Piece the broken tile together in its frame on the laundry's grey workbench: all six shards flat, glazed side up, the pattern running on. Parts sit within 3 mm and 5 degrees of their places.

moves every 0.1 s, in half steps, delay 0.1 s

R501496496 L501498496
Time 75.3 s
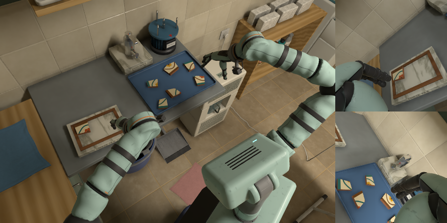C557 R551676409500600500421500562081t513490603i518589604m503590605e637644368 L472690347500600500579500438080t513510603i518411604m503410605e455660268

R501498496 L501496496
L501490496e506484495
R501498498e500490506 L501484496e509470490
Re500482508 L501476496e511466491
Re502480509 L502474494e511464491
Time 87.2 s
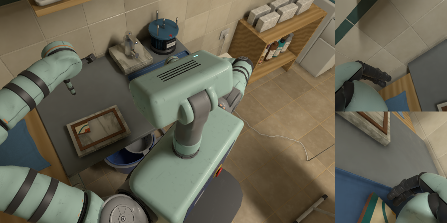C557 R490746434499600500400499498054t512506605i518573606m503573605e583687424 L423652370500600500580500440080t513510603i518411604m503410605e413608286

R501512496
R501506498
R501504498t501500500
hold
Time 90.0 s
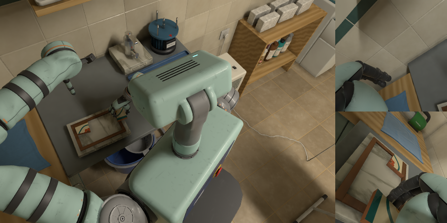C557 R452734388500600500403500474037t512515604i518564605m503564605e541703424 L423652370500600500580500440080t513510603i518411604m503410605e413607286

R480508469
R492508485499498502500
R497504495t501509499i500494499m500497500
hold
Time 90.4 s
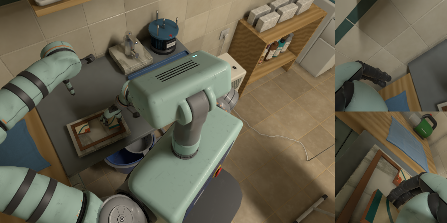C557 R449736384499600500404499472037t512515605i518564605m503564605e537706422 L423652370500600500580500440080t513510603i518411604m503410605e413607286

hold
hold
R507502496502496492500
R512506495502492486500
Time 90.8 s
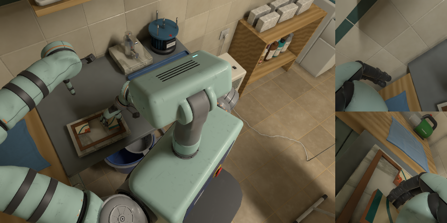C557 R449737384500600500404500472037t513515605i518564605m503564606e536705422 L423652370500600500580500440080t513510603i518411604m503410605e413607286

R507504496501494490500
R503504497
R502510499
R501512498t500510498
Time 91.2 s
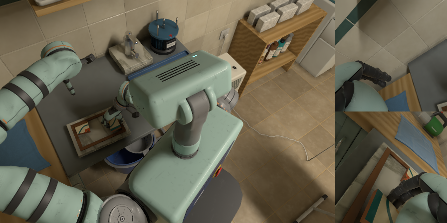C557 R451739383506600501405506468037t513515605i518564605m503564606e535705422 L423652370500600500580500440080t513510603i518411604m503410605e413607286

R501510498
R502506499
R502502499
hold
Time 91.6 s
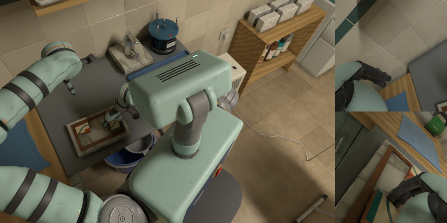C557 R451741383506600501405506468037t512515604i518564605m503564606e536705422 L423652370500600500580500440080t513510603i518411604m503410605e413607286

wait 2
R502498499t500505500i500497500m500498500
Rt500500501i500499500m500499500
R502498499t500499500i500501500m500501500
Rt500499500i500502500m500502500
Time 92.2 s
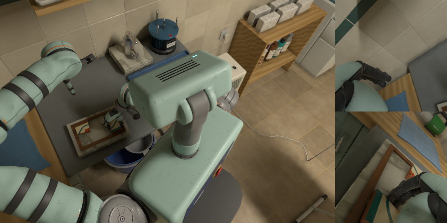C557 R451741383506600501405506468039t512513605i518565606m503565606e536706422 L423652370500600500580500440080t513510603i518411604m503410605e413607286

Rt500498499i500502500m500503500
Rt500497500i500503500m500503500
Rt500496500i500503500m500504500
hold
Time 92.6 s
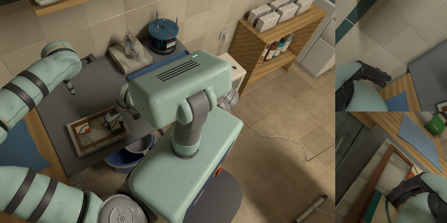C557 R451742383506600501405506468046t512510605i518568605m503569606e536706422 L423652370500600500580500440080t513510603i518411604m503410605e413607286

R501496498i500502500e499504496
R501484498t500494500i500507500m500506500e496500499
R502472501t500488500i500512500m500511500
R510470509t500487500i500512500m500512500
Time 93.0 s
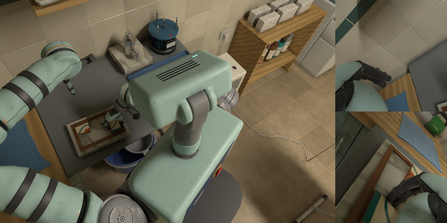C557 R451739384506600501405505468060t512504605i518576606m503576606e536705422 L423652370500600500580500440080t513510603i518411604m503410605e413607286

R518472524m500508499
R529478550
R543484573499502502500
R554488591499502504500
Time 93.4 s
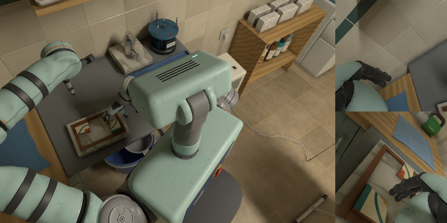C557 R456735392505600501405505469076t512495605i518583606m503583605e545699428 L423652370500600500580500440080t513510603i518411604m503410605e413607286

R561492604e589462518
R562496608501500502500e585462510
R562496608501502502500e577458508
R562496608499502502500e568460503
